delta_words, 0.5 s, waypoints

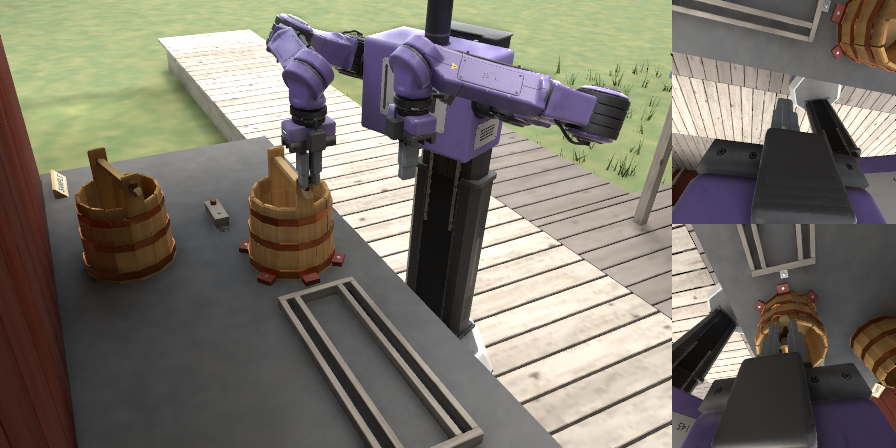R -46 540 1050, 0 100 0, -90 0 -44, 14. L 142 501 1007, 0 100 0, -44 0 90, 0. Base. Camera 1595, 1 52 85, 100 -1 0

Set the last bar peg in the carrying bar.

R down 4 tipaway 0 open 18 L left 1 tipaway 0 B500500500
